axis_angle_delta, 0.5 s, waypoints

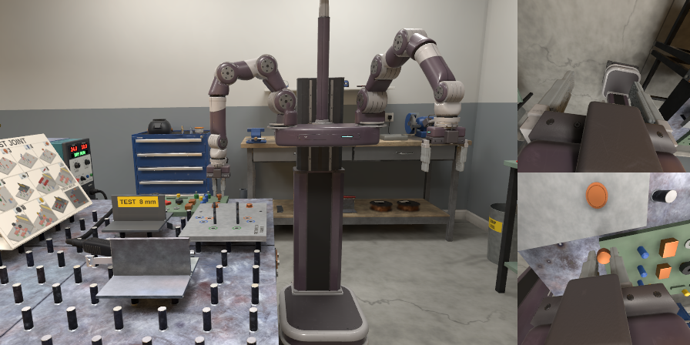R 134 -462 104, -1 -2 -100, -1 -100 2, 23. L 510 283 279, 0 0 -100, 0 -100 0, 94. Base. Camera 1580 -249 481, -98 -3 -19, -3 100 -2

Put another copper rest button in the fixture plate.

right position: 16.4 9.8 1.1; rotation: 0.50 -0.87 0.03 0.9; gripper: 1.2
left position: 0.0 0.1 0.0; rotation: -1.00 0.09 -0.02 0.1
base: 0.0 0.0 0.0
